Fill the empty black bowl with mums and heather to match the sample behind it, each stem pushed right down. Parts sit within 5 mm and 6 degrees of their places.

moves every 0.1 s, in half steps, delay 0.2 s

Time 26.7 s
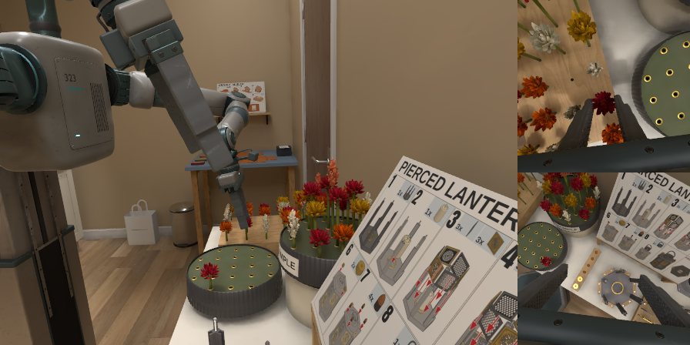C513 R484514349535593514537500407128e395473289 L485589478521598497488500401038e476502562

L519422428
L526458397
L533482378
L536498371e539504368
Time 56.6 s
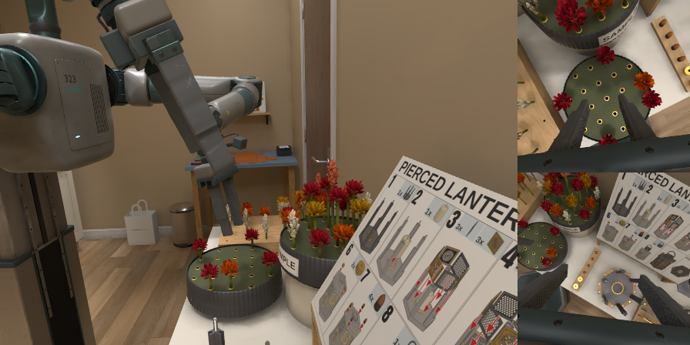C513 R484514349535593514537500407128e396474289 L481575434520598492464499407054e489491517

L505504632502534499500e468478642
L505504632501534502500e458476643
L505506632501534502500
L507504631500534500500
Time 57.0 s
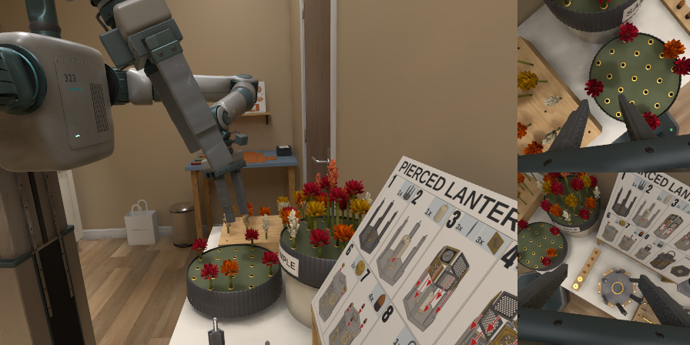C513 R483514349535593514537500407128e395473289 L482575456518598489446500416054e486488541

L505504632500532500500
L503504632502534499500
L505504632502534499500e419474621
L504504628500532500500
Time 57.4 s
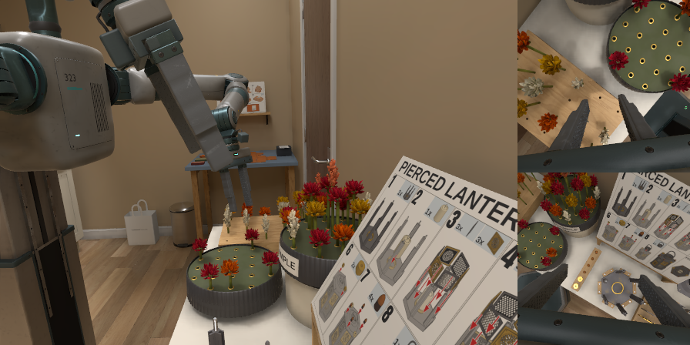C513 R483514349535593514537500407128e395473289 L483576478515598485430500428054e476485566

L505504619500530500500
L504502601500526500500
L502502579502520499500
L501500548500512500500
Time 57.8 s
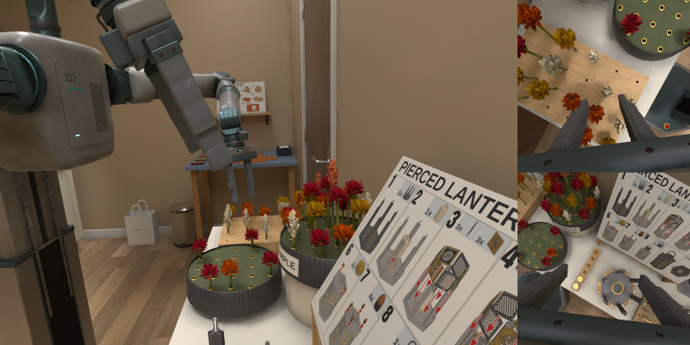C513 R483514349535593514537500407128e395473289 L485577499512598482418500443054e461481587

L500500523
hold
hold
hold
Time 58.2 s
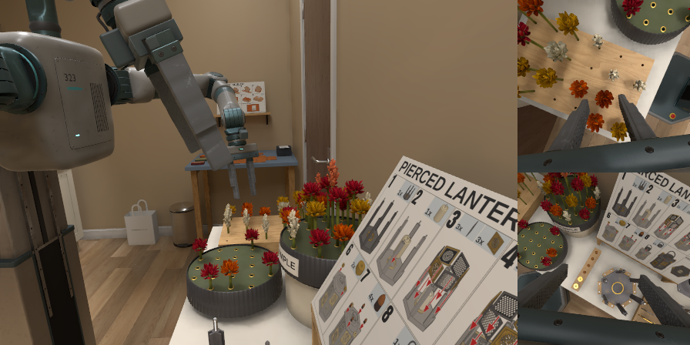C513 R483514350535593514537500407128e395473289 L485578507511598481414500449054e453481595

hold
L496522501
L496546501
L496566501e516534483
L498568501
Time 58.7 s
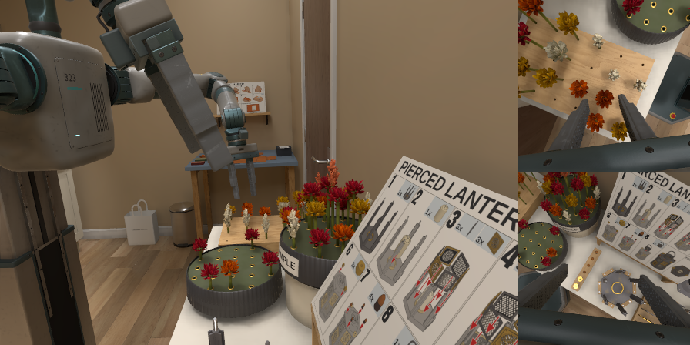C513 R483514349535593514537500407128e395473289 L485578507511598482414500449054e453481594

L498558501
L496544501
L499526502
hold
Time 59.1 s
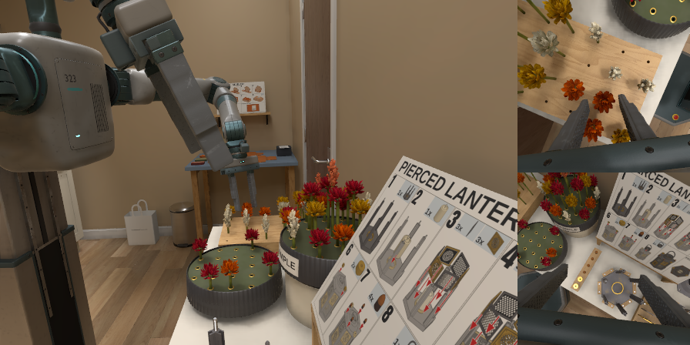C513 R484514349535593514537500407128e395474289 L485589507510598482414499449054e455487592

L498502501
L498500501500500500480
hold
L498498501
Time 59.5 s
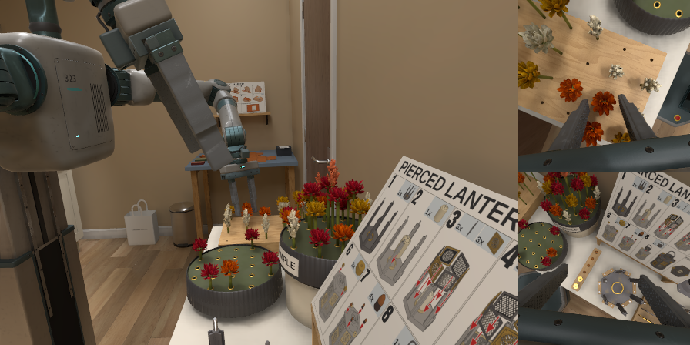C513 R483514349535593514537500407128e395473289 L485593507511598482414500449054e455489592

hold
L498494501500500500492
L498472501
L498442501
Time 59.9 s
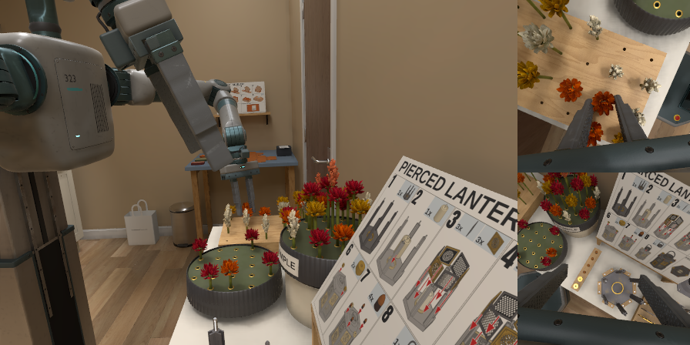C513 R483514349535593514537500407128e395474289 L485593507510598482414500449039e455489592

L498406499e493446510
L494384495
L487376477
L478382454
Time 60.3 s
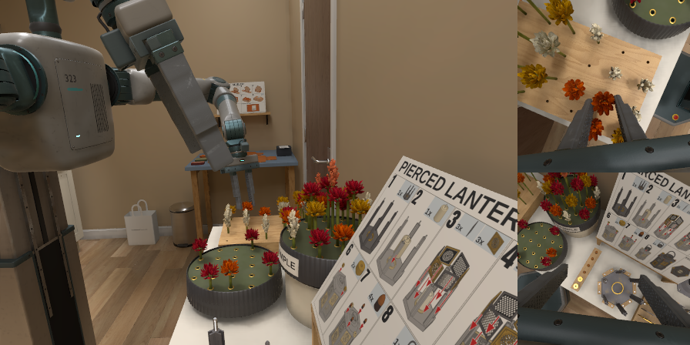C513 R484514349535593514537500407128e395474289 L485585507511598482414500449039e454484593

L470400425
L462420405e565450429
L455448388
L450470379500502500500
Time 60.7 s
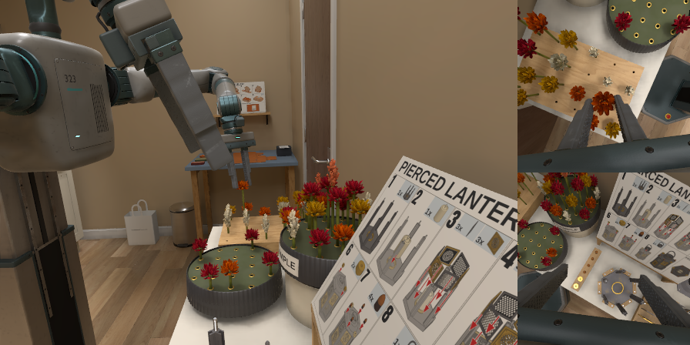C513 R483513350535593514537500407128e395474289 L482565500511598482414500449039e456474592

L449486375
L449492373
L447494374e579498354
L446494372
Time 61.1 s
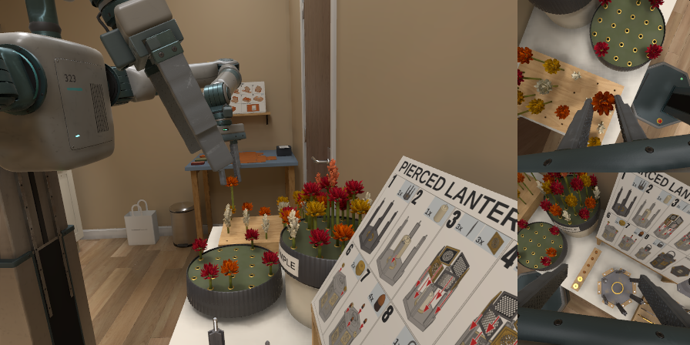C513 R484514349535593514537500407128e395473289 L475558481511598482414500449039e470469574

L448494371
L449496373
L447500374
L450508379500500500500e530512344
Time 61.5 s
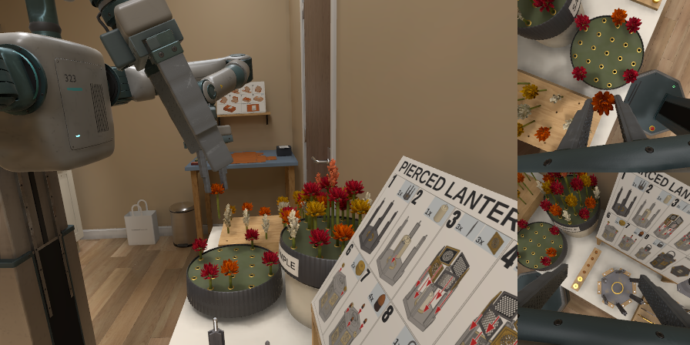C513 R484514349535593514537500407128e395473289 L468558461511598482414500449039e483469549

L455536396
L467562420
L477576448
L485566471
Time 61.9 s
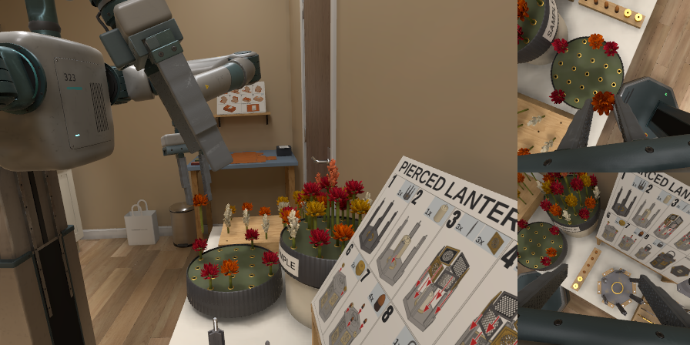C513 R484514349535593514537500407128e395473289 L459559438510598483414500449039e489471522

L492542488
L495520497
hold
hold
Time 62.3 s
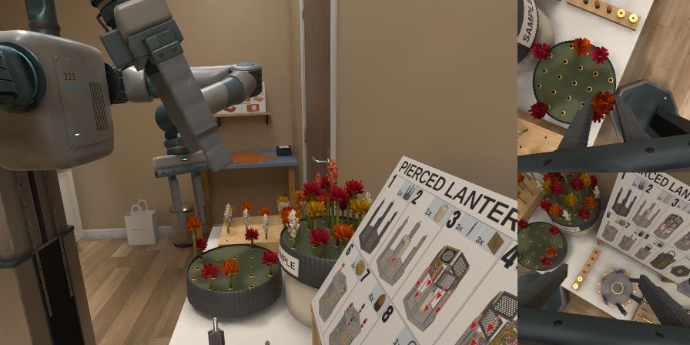C513 R484514349535593514537500407128e395473289 L456571430510598483414500449039e490481513

hold
hold
L501514504
L501528504
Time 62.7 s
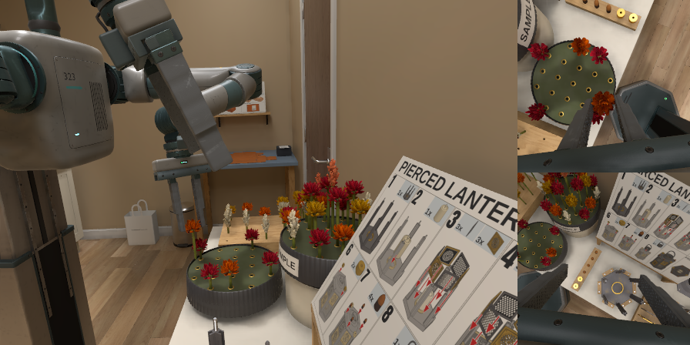C513 R483514349535593514537500407128e395473289 L456572430510598483414500449039e490482512

L501538504
L501538502
L499548502e499532498
L498556501
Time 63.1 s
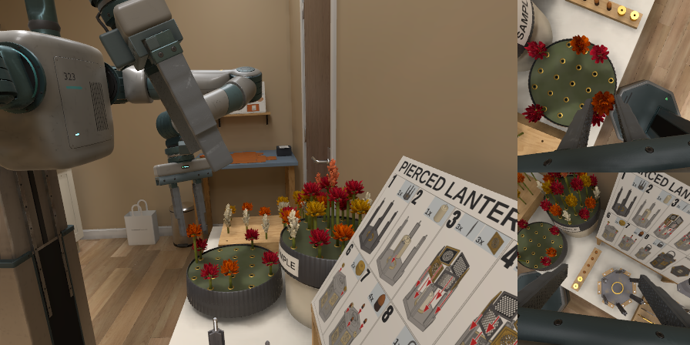C513 R483514349535593514537500407128e395473289 L456576430510598483414500449039e490485513

L498556501
L499546502
L499530502
hold
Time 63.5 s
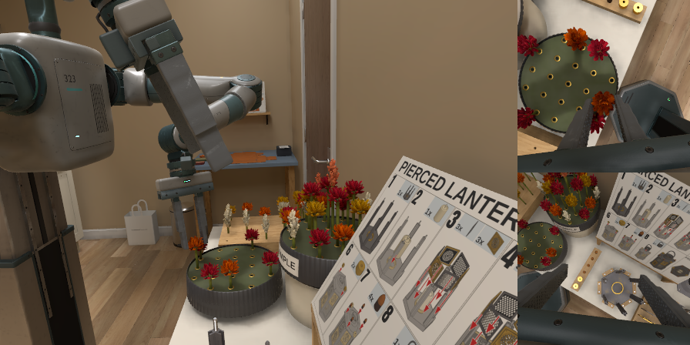C513 R484514349535593514537500407128e396474289 L456585430510598483414500449039e489492512

hold
hold
hold
L499502502500500500510
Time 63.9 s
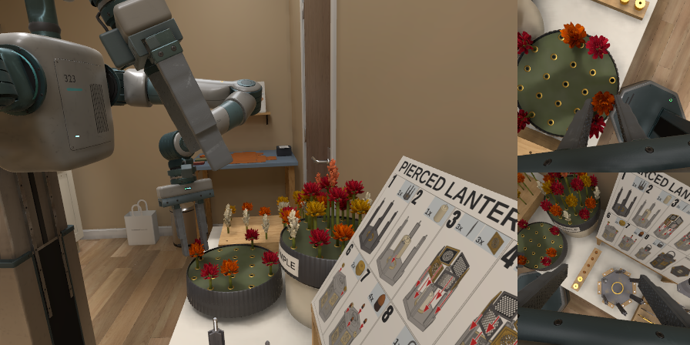C513 R483514349535593514537500407128e396473289 L456588430511598482414500449039e489495512

hold
hold
hold
L497494503
